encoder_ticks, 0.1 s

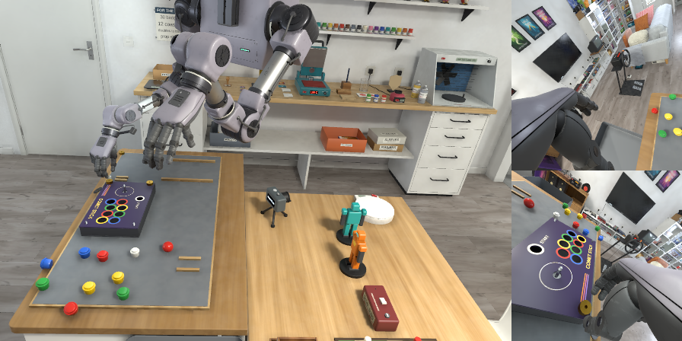R joints -18 24 102 36 -48 -22, 370 -356 983, 0 0 -100, 93 35 0, 34, tips 15 22 124, 23 72 125, 5 72 125, -11 41 66, -27 38 59. L joints 40 -3 105 -3 -108 -1, 589 257 1363, 0 0 -100, -100 0 0, 96, tips 15 12 123, 26 -105 124, 5 -106 125, -16 -106 122, -40 -102 103. Torso joints 747. Base. Camera 1073 806 1723, -72 -49 -48, -59 80 7
1845,2316,3203,2456,1505,1798,34,15,22,124,23,72,125,5,72,125,-11,41,66,-27,38,59,2498,2015,3244,2014,823,2039,96,15,12,123,26,-105,124,5,-106,125,-16,-106,122,-40,-102,103,747,0,0,2048

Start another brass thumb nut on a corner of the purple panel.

1843,2319,3204,2458,1507,1799,35,15,22,124,23,72,125,5,72,125,-11,41,66,-27,38,59,2497,2013,3245,2012,823,2039,96,15,12,123,26,-105,124,5,-106,125,-16,-106,122,-40,-102,103,747,-3,-12,2012
